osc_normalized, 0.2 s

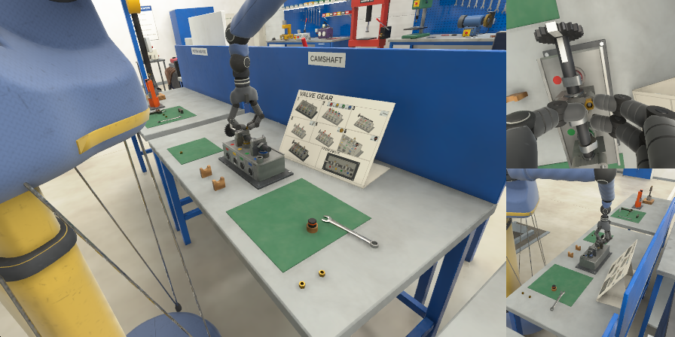R 673 -110 150, 0 0 -100, 72 -69 0, 6, tips 0 -18 159, 15 12 161, -15 10 160. Camera -250 -681 539, 75 46 -47, 48 -87 -10

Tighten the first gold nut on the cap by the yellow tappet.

[0.003, -0.007, -0.001, 0.000, 0.000, 0.126, 0.96, 0.000, 0.022, -0.005, 0.000, -0.013, -0.004, 0.000, 0.018, -0.006]
